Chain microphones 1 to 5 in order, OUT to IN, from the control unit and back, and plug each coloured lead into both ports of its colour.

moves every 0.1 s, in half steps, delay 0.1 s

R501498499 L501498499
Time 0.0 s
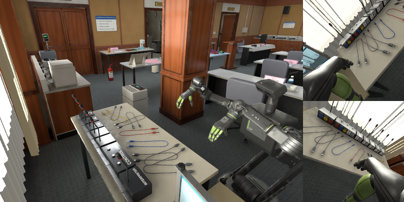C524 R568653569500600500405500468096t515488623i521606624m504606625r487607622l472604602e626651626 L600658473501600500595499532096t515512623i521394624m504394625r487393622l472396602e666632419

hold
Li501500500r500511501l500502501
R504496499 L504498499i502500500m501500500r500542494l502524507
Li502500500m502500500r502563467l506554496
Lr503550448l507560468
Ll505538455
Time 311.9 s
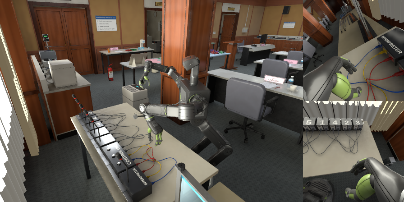C524 R485640657535587466407535493044t515517624i524576625m507577625r490541566l479539560e553618709 L501672479494600494432500573044t515483624i524424625m507423625r490460566l479461559e545608457

hold
hold
hold
hold
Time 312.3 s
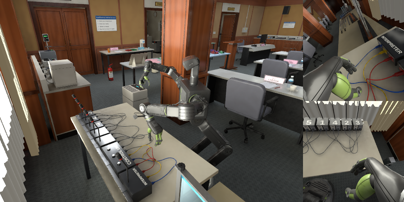C524 R485640657535587466407535493044t515517624i524576625m507577625r490541566l479539560e553618709 L501672479494600494432500573044t515483624i524424625m507423625r490460566l479461559e545608457

hold
hold
hold
hold
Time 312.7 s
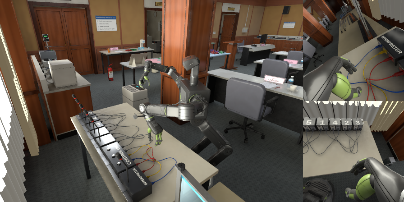C524 R485640657535587466407535493044t515517624i524576625m507577625r490541566l479539560e553618709 L501672479494600494432500573044t515483624i524424625m507423625r490460566l479461559e545608457

done
